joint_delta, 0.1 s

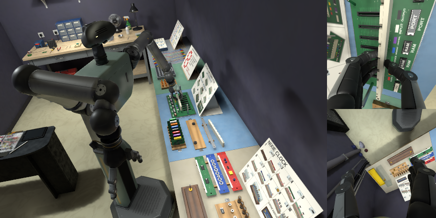R joints -7 139 1 93 -77 48 13, 429 -522 585, 0 0 -100, 0 100 0, 126, tips 0 -75 145, 23 74 147, 0 74 147, -23 74 147. L joints 54 99 -122 98 -9 -6 111, 211 640 74, 22 10 -97, -87 -44 -24, 8, tips 0 14 144, 23 -12 146, 0 -12 146, -23 -11 146. Torso joints 937. Base. Camera 789 -895 1188, -35 73 -59, 93 34 -13

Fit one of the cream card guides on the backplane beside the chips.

R501500500500500500500500 L497493495495508500503492t500483492i500508497m500510496r500508497 B500500500
